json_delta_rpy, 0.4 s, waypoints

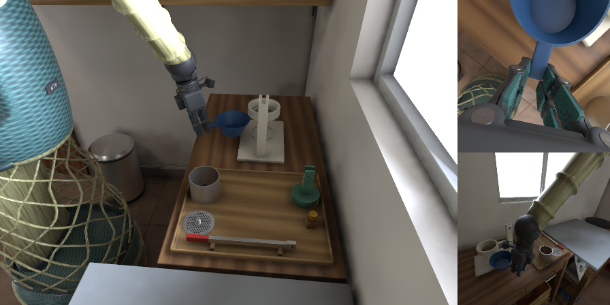R 619 54 93, 17 8 -98, 46 -89 1, 21. Base. Camera 812 -774 655, -10 78 -62, 99 11 -2

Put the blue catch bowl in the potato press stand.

{"arm": {"position": {"x": 54.8, "y": 73.3, "z": -14.9}, "rotation": {"roll": 0.4, "pitch": -0.3, "yaw": -25.7}, "grip": 0.01}}
